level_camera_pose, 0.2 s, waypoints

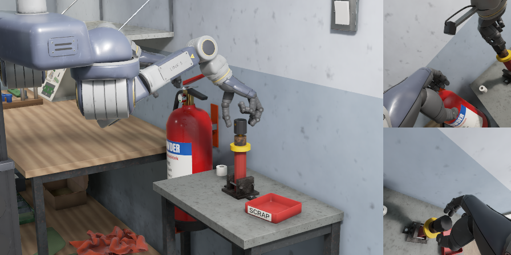R 128 409 1609, 0 100 -1, 97 0 25, 50, tips 16 14 124, 24 79 125, 6 79 125, -10 40 66, -21 39 60. L -82 338 1746, 26 94 22, -88 33 -35, 56, tips 15 -12 124, 21 -82 125, 4 -82 125, -12 -83 122, -27 -85 109. Base. Camera 620, 0 25 97, 100 2 0
R532602652500600499597500525050t500500500i500500500m500500500r500500500l500500500 L479584687526594522412533465056t500500500i500500500m500500500r500500500l500500500 B500500500

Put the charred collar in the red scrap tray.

R532602652500600499600500493050i500501500m500501500 L480584687526594522412533465056t499501500
